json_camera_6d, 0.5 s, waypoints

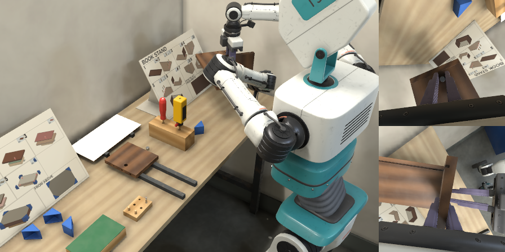R 169 -233 1812, -1 80 60, 27 58 -77, 16. L 187 -183 1824, -38 -9 92, -92 -6 -39, 19. Base. Camera 1947, 0 -81 -59
{"right": {"position": [0.169, -0.233, 1.812], "rotation": [0.962, -0.159, 0.223, 0.274, 0.577, -0.769], "gripper": 0.016}, "left": {"position": [0.187, -0.183, 1.824], "rotation": [-0.089, 0.994, 0.056, -0.921, -0.061, -0.385], "gripper": 0.019}, "base": [0.000, 0.000, 0.000]}

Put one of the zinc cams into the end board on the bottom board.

{"right": {"position": [0.169, -0.234, 1.809], "rotation": [0.962, -0.163, 0.218, 0.273, 0.589, -0.761], "gripper": 0.000}, "left": {"position": [0.191, -0.175, 1.812], "rotation": [-0.089, 0.994, 0.058, -0.920, -0.060, -0.388], "gripper": 0.019}, "base": [0.000, 0.000, 0.000]}
